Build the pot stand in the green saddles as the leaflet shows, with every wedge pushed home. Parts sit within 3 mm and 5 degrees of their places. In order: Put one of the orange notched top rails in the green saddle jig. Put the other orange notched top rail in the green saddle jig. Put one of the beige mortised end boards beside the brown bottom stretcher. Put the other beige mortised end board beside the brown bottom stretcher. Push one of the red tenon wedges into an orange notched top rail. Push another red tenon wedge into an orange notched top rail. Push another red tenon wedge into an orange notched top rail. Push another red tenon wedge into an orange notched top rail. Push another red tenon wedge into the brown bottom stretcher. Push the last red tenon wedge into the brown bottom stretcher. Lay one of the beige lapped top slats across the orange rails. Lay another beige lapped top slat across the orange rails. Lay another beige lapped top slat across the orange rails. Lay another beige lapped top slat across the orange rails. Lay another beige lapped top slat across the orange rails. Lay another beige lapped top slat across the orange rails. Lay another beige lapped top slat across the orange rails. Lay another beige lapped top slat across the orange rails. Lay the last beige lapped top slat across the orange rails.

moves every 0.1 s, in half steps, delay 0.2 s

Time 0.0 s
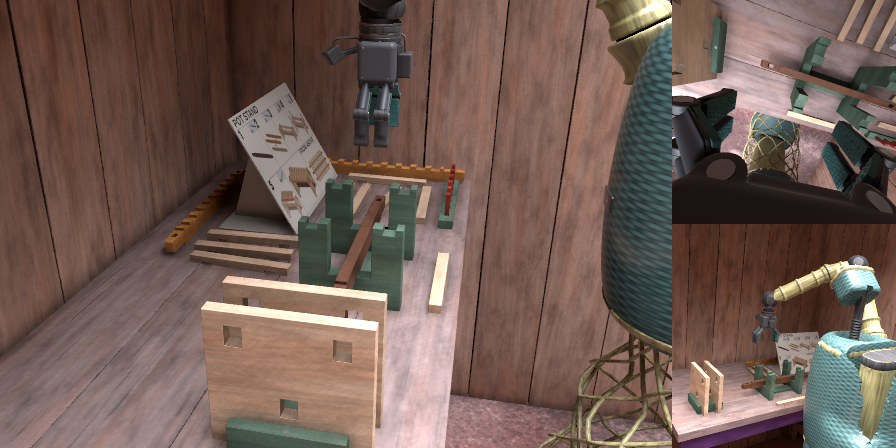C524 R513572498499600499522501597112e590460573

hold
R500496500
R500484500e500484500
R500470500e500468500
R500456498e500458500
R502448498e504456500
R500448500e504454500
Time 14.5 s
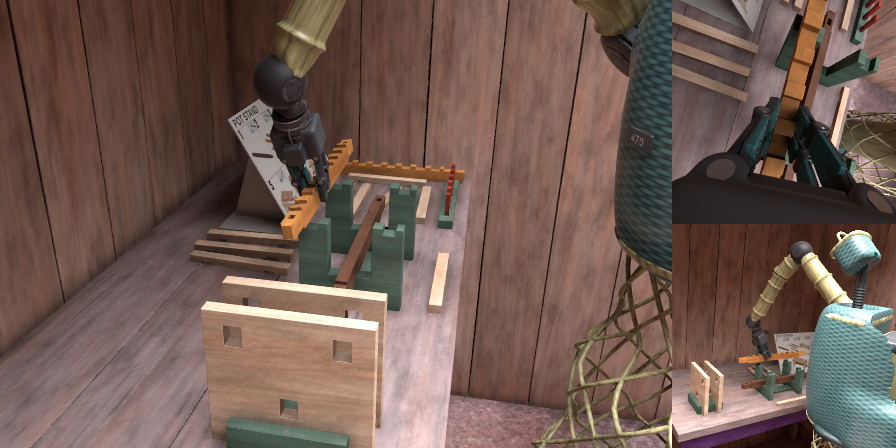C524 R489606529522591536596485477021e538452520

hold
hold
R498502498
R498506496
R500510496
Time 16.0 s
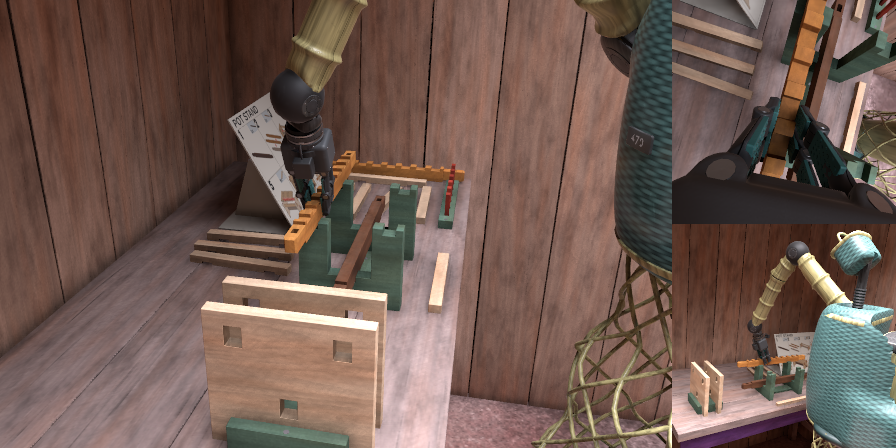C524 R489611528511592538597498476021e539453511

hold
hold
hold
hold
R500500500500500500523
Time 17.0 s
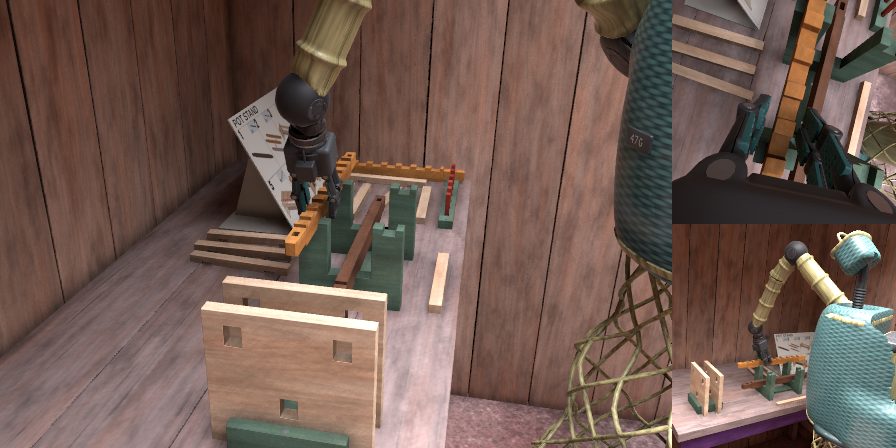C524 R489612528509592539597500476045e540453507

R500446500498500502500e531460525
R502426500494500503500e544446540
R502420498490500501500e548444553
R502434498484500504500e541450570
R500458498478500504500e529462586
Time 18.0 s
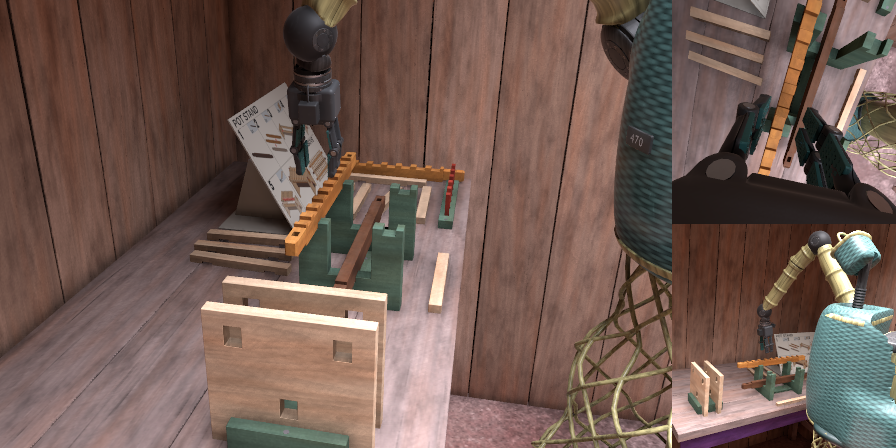C524 R489593527503599514597501477045e553437535

R500520498484500504500
hold
R502502498
hold
hold
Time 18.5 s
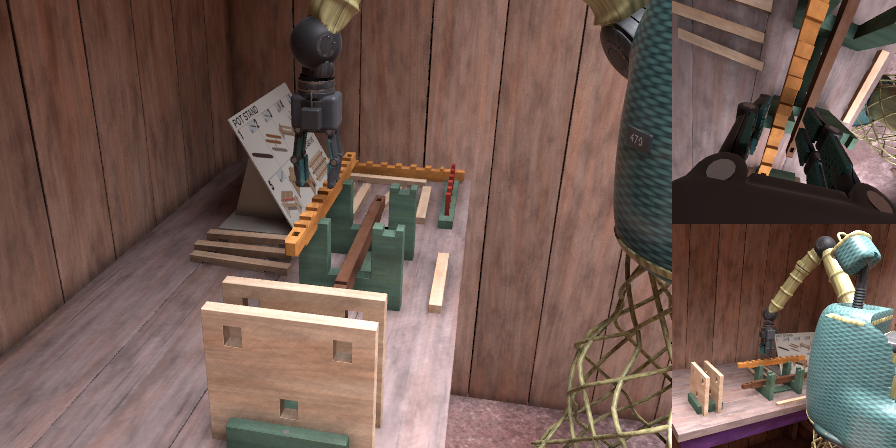C524 R489598527500600499597500477045e550440553

B497500499
B487500495
B472500488
B459501481
B450501477
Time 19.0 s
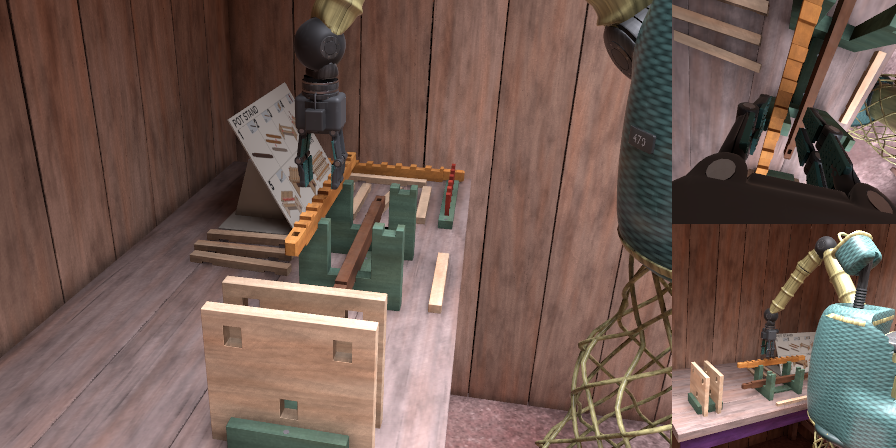C524 R492599529500600500597500476045e553441554

B448501478
B453501480
R494504499500500500500 B463501484
R496502498 B479500491
hold
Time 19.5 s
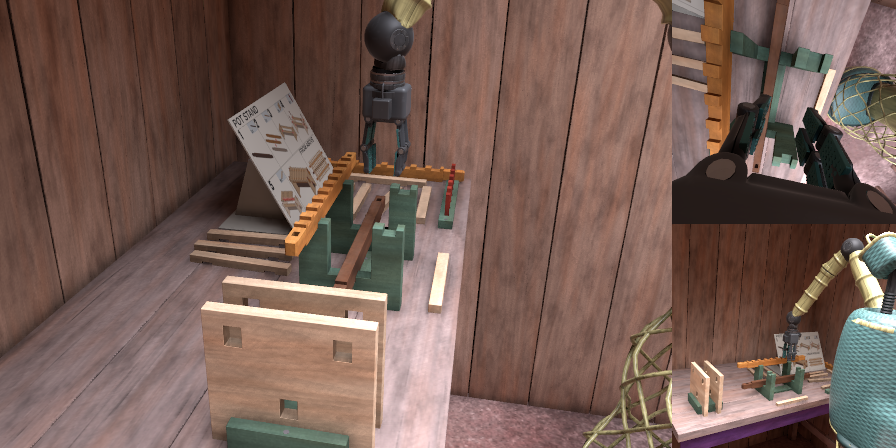C524 R525598545499600499595501468045e588440565

hold
hold
hold
hold
hold
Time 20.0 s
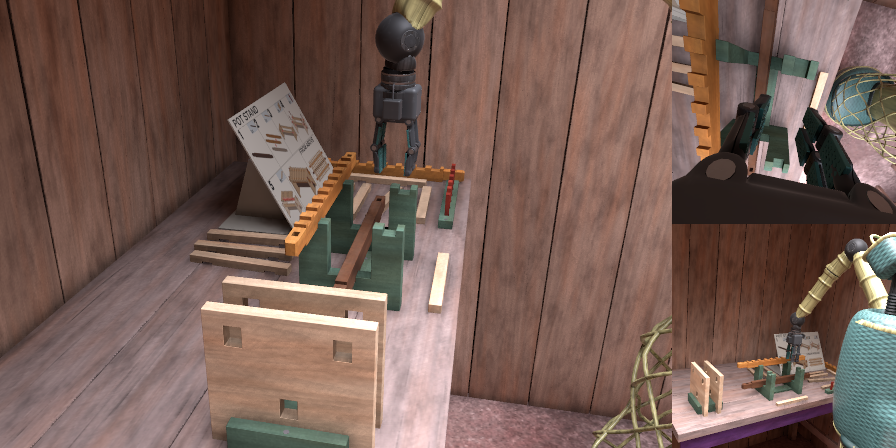C524 R526598546499600499594500467045e590441565

hold
hold
hold
hold
R501504526500508500500
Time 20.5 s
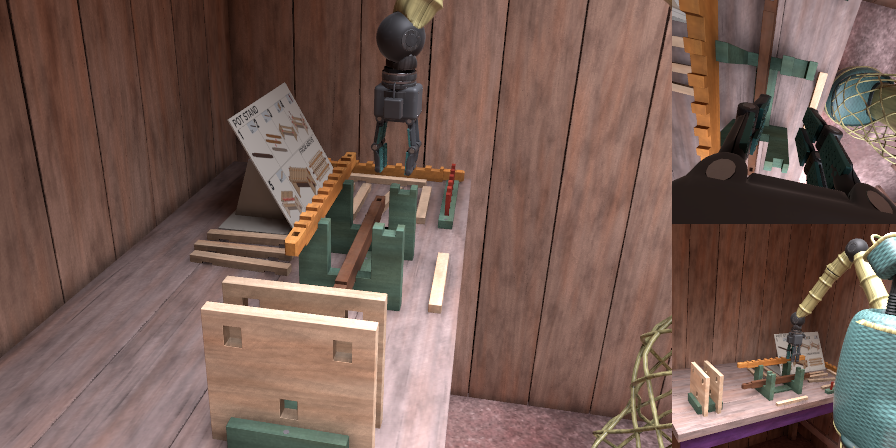C524 R526598546499600499594500467045e590441565

R502506558500518500500
R503508586500524500500e508506541
R504510602500528500500e509510551
R505514608500532500500e507512554
R503514610502532500500e507512550
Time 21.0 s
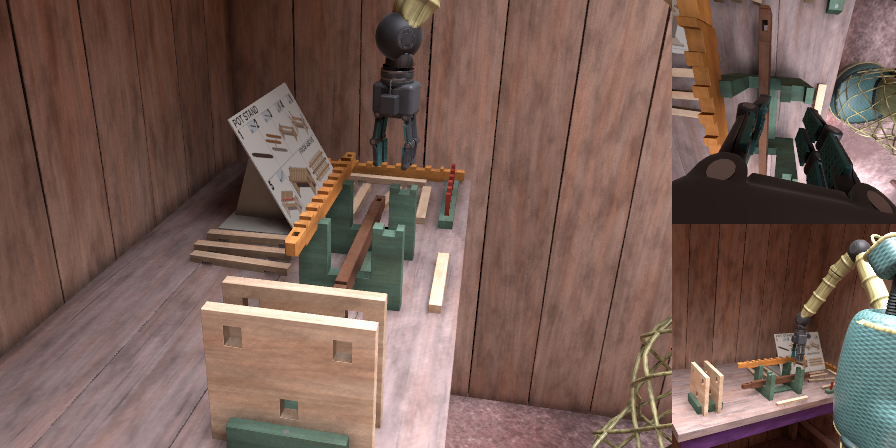C524 R526600560499600499589500455045e591441570

R503514608502532500500
R503512608502532500500
R505514608502532500500e507518548
R505514608502532500500
R503516608500532500500
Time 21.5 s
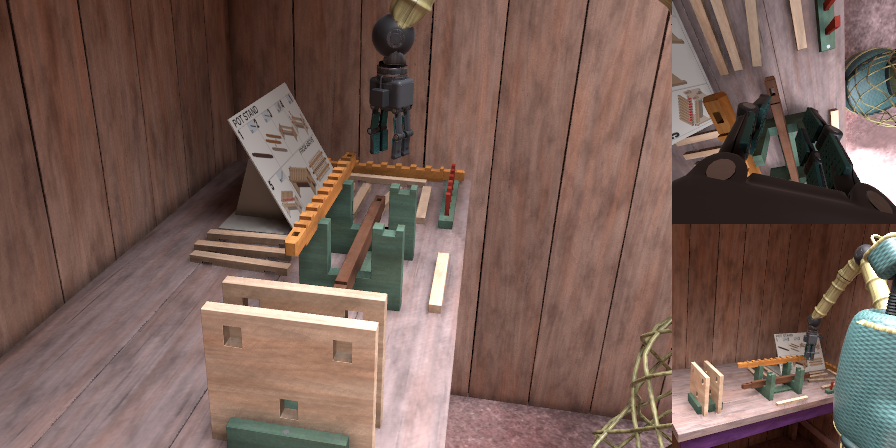C524 R527604593499600499569500428045e593446588

R503516608500532500500
R505518606502532500500e503526546
R503518604502530500500e503528546
R503518606502530500500e501532546
R503520608502532500500e500534544
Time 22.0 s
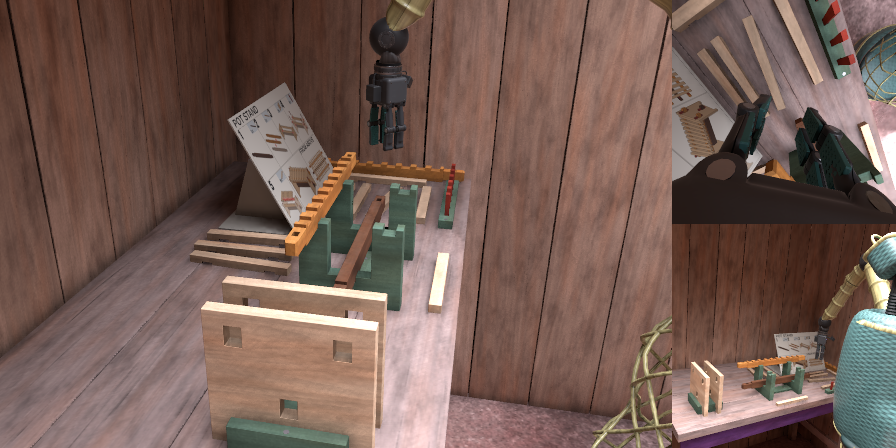C524 R528609622500600499545499411045e595453602

R503522608502532500500e498536544
R505524604502530500500e498538542
R505524604502530502500
R502526602502530502500
R505530606502532500500e495552545
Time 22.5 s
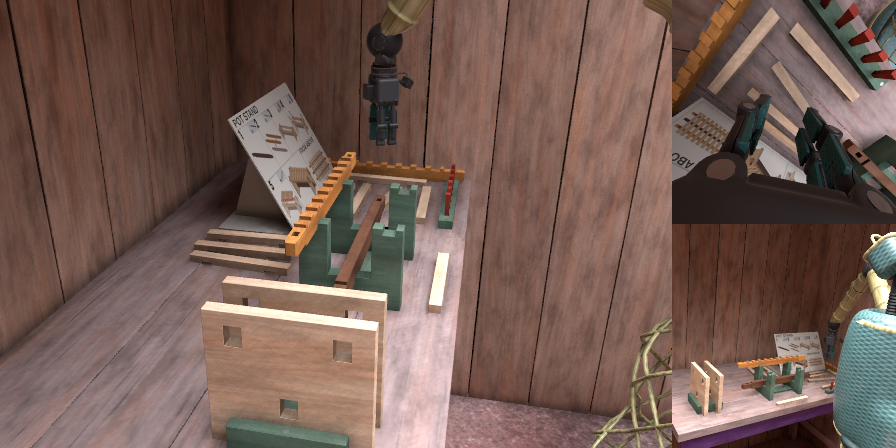C524 R528615651500600499517499401045e595464615

R502532602500532500500
R502538600500528502500
R504544598502528502500
R503554592502528500500e490574539
R502560580502524500500e492578539
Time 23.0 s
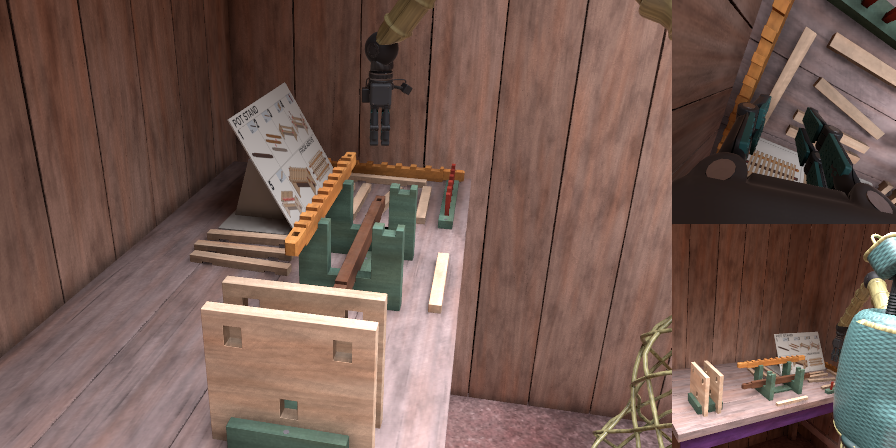C524 R529625680500600499489499401045e593480627

R502560556502516502500
R501552528502508502500
R501528508
R499504494
hold
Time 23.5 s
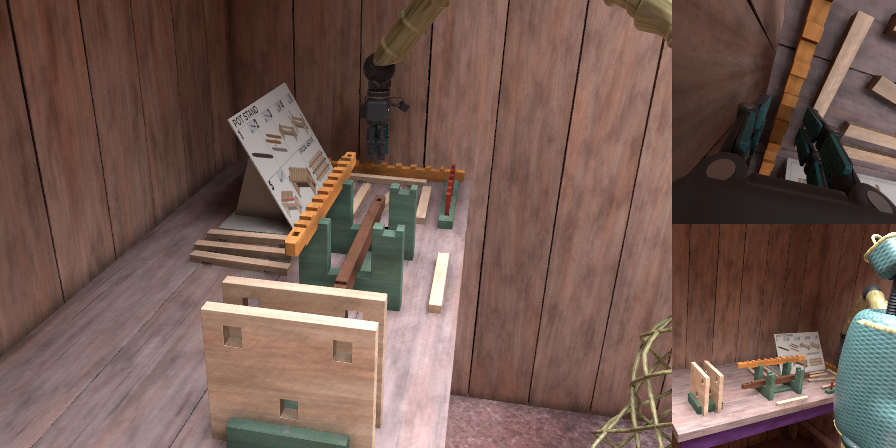C524 R530640694500600499475499403045e590496634

hold
hold
hold
R501496490
R501496488
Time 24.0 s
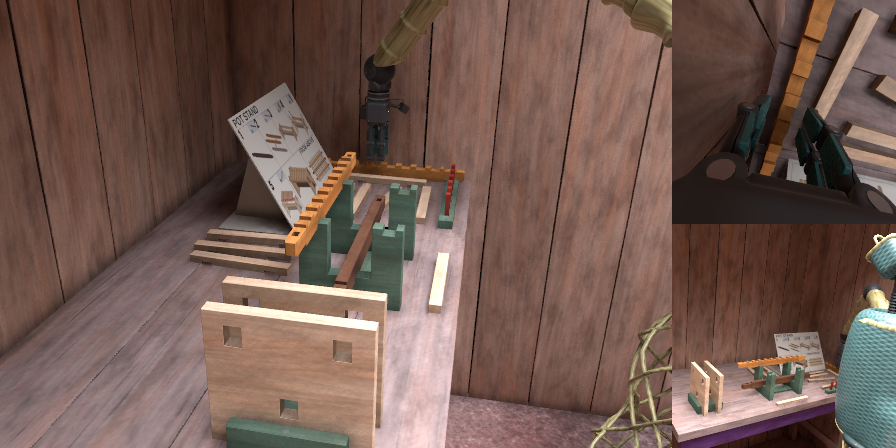C524 R529639694499600499476499403045e590492632

R501496488
hold
hold
hold
hold
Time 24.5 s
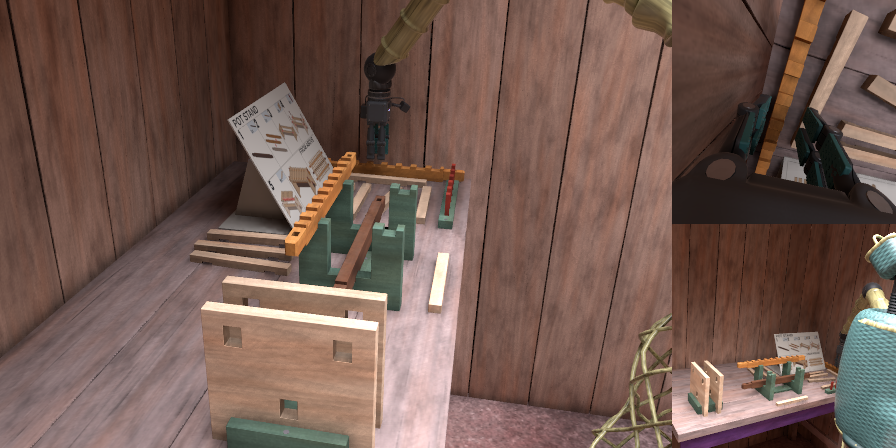C524 R529638691499600500476500403045e590491631

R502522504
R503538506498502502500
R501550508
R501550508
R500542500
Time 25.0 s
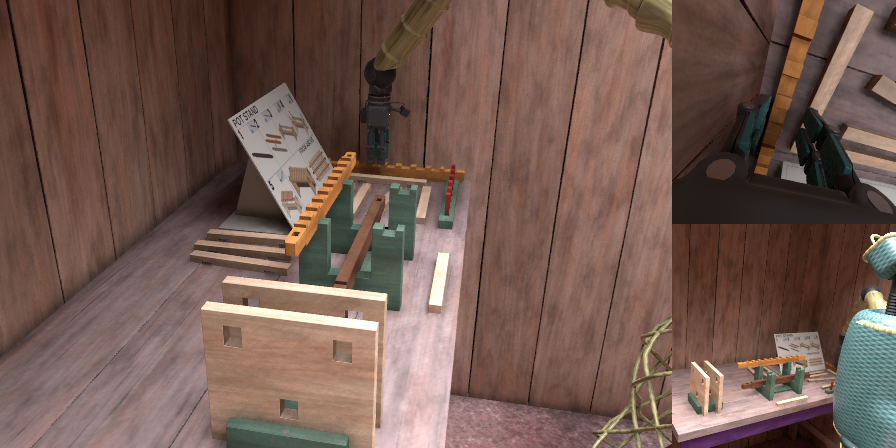C524 R529642691499600499475499403045e590497633

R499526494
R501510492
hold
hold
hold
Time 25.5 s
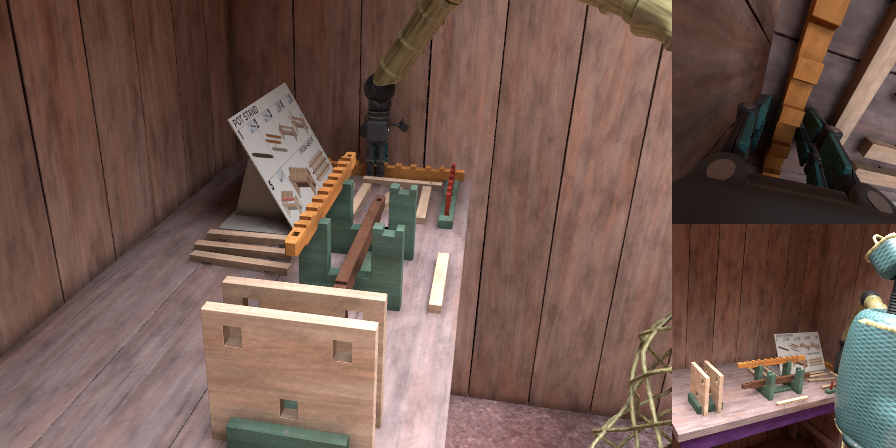C524 R529652693499600499475498403045e587502634

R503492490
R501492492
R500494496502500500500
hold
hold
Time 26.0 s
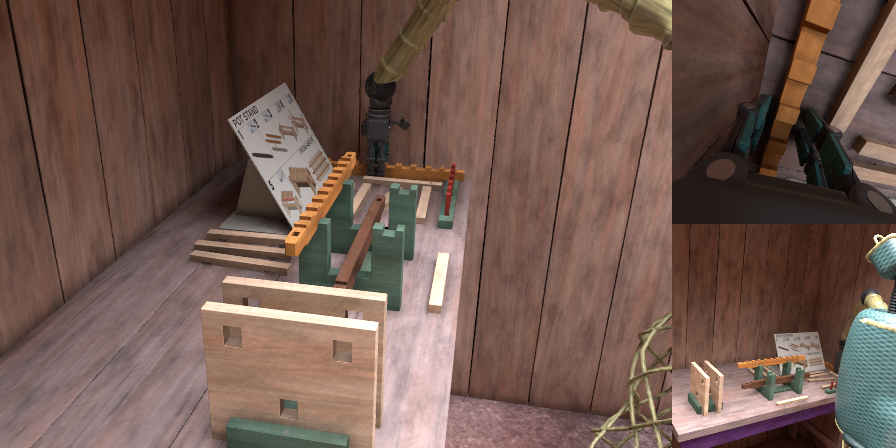C524 R530650692498600499475499403045e587500633

hold
hold
hold
hold
R503508508
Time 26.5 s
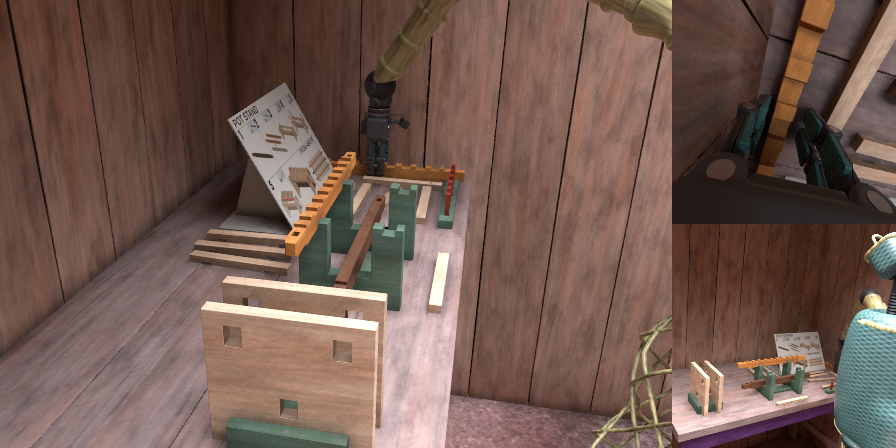C524 R529649691499600500475500403045e587502634

R503510512e510518515
R503510512
R501506508
hold
hold
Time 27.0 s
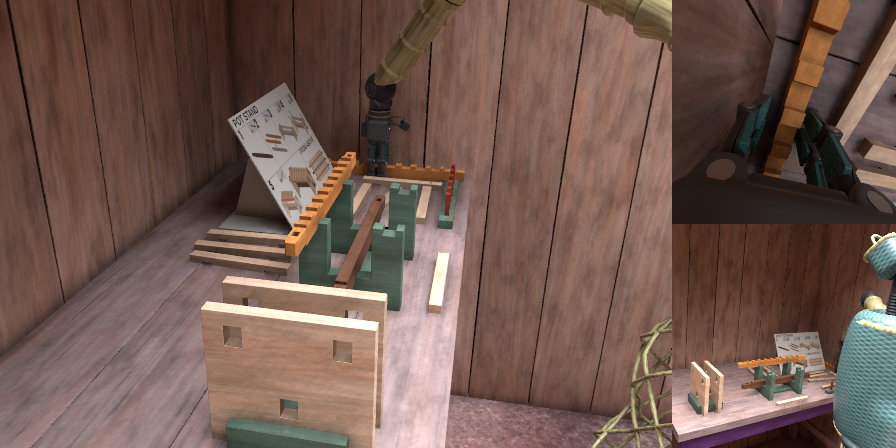C524 R530652694499600499475499403045e589505636

R501492492
hold
R501494490500500500460
R499496492500500500460
R501496494500500500460
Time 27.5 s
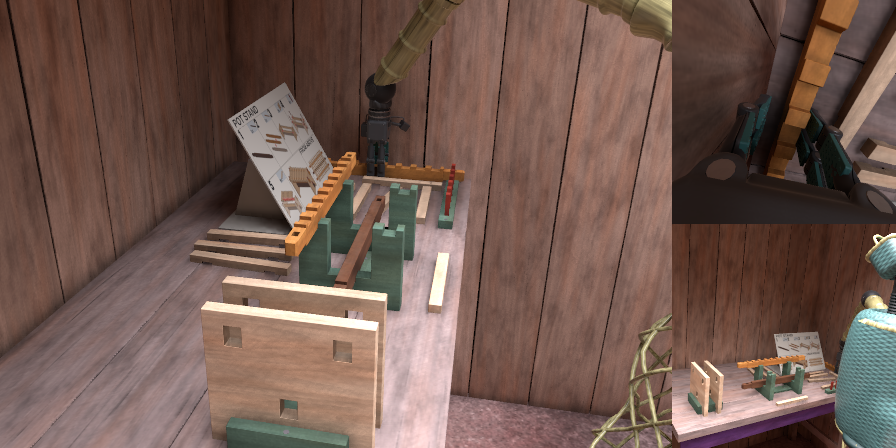C524 R530652694498600499475499403045e588502635

hold
R502500496
R502502498500500500461
hold
hold
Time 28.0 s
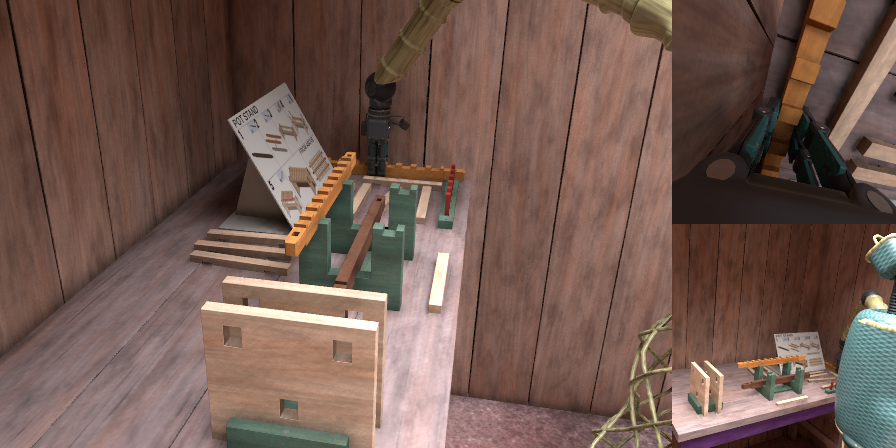C524 R530651693498600499475499403021e588502635

R500492500
R500468500
R498438502
R500408502
R500394498e521438488
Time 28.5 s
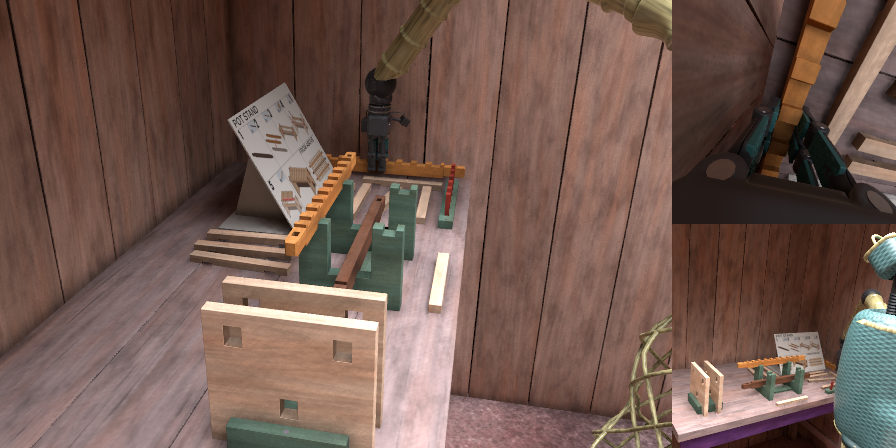C524 R530647693498600499475499403021e589501635

R500388496e525436487
R499386494502500498500e525438485
R499388494
R499384494
R499386494
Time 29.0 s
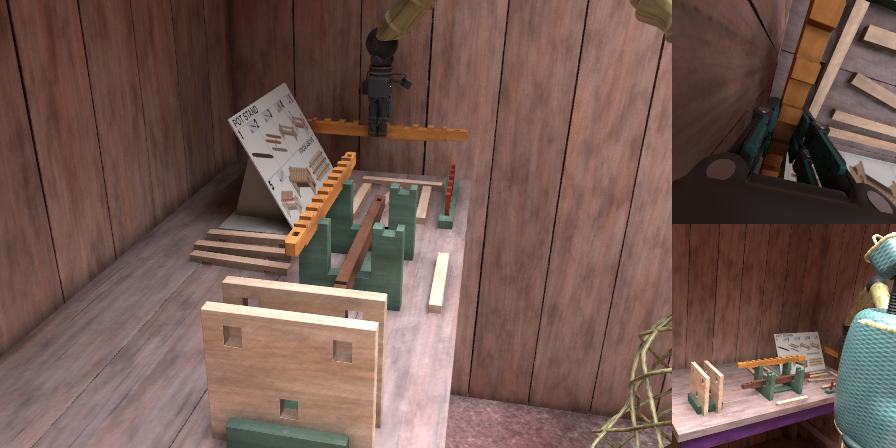C524 R530619694498600500475499403021e595482630

R499388492e527458489
R499388490500498498500e529460491
R500394478500494500500e529460487
R498406458498488500500e528456479
R499426436498482500500e526456475
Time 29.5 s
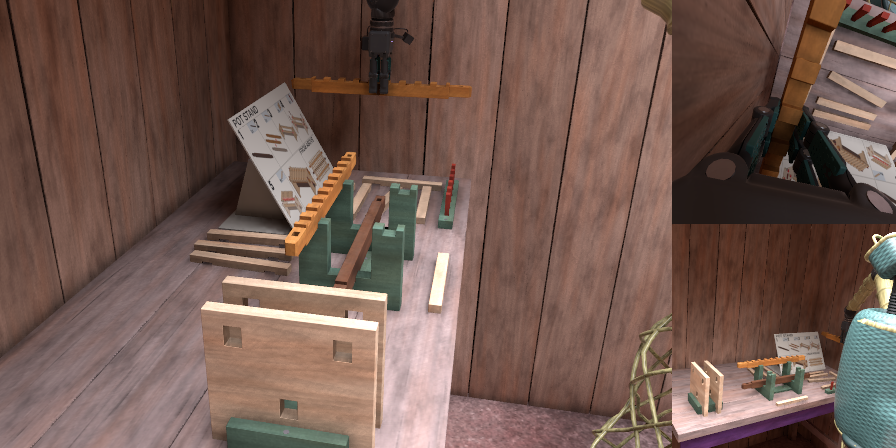C524 R530589692499600500476500403021e603464623

R497450416498476498500e521458474
R498476400496472498500e520466476
R497496396496470500500e516472478
R497508396496468500500e512476479
R498512398496468498500e508476477
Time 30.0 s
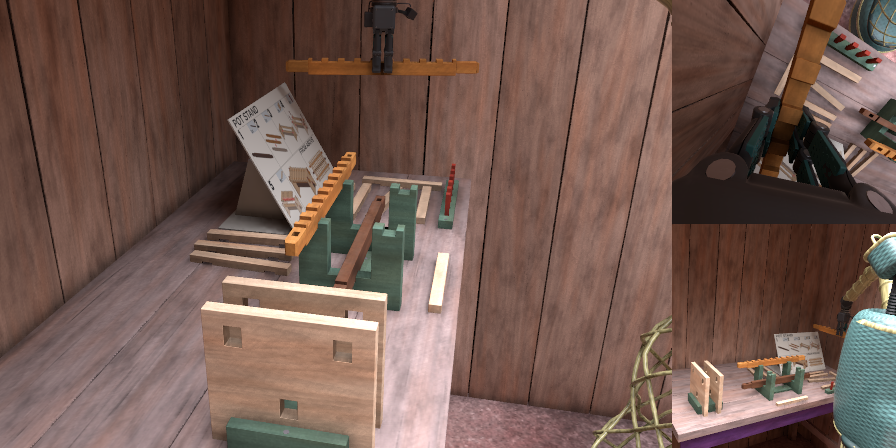C524 R529575668499600498499498400021e611449612

R497512396494470499500e506478477
R497508392496470498500e506480475
R499506388496470500500e504482476
R501506387496470500500e501482474
R499508392496470498500e498486476
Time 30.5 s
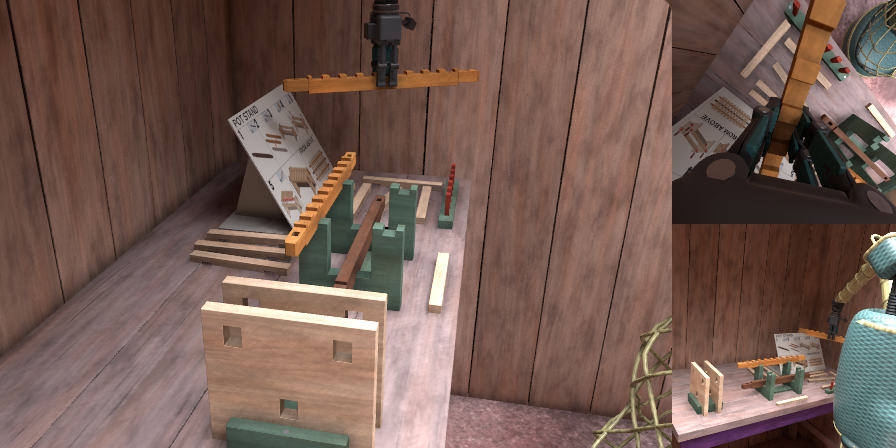C524 R528578643500600495526495404021e612444607

R497512394496470498500e492490477
R497512394496468498500e490492477
R497512392498468498500e487492475
R499512390498470498500e483496474
R499514390496470498500e481498472
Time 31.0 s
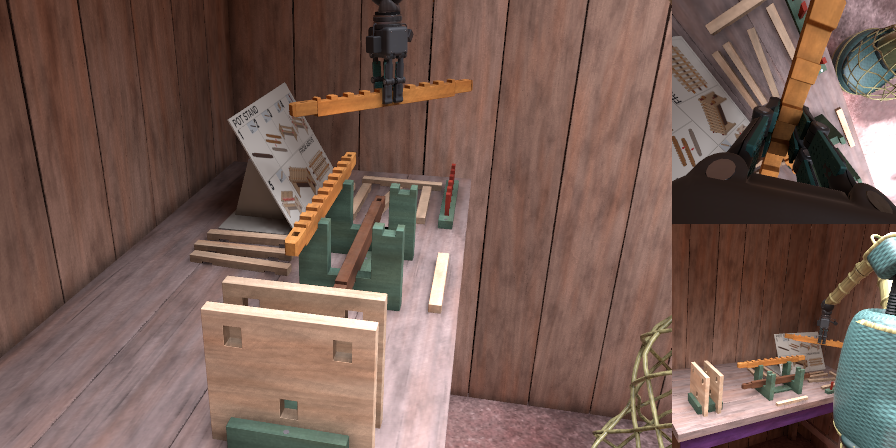C524 R528582610504600493555492417021e609440598

R497516392496470498500e477500472
R497518396496470498500e473502473
R497518394496470498500e471504469
R499520394498470498500e469508469
R499522394498470498500
